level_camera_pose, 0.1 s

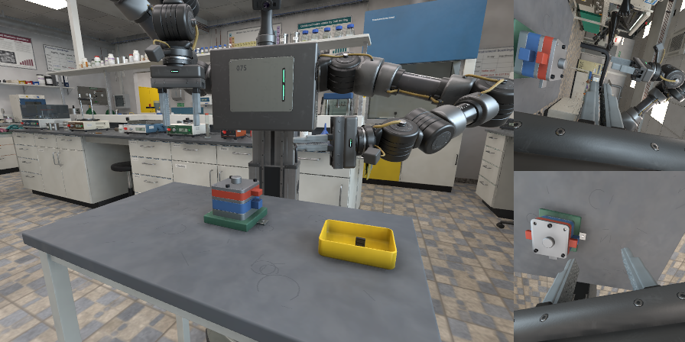R -177 23 621, 0 100 0, -100 0 2, 60. L 92 73 575, -100 4 8, -4 -100 0, 4. Camera 267, 0 23 97, 100 0 0
R456506405500600500400500502060 L523518394400504508496400500004

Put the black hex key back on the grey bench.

R455506405500600500400500502060 L527522389408523531479403509000
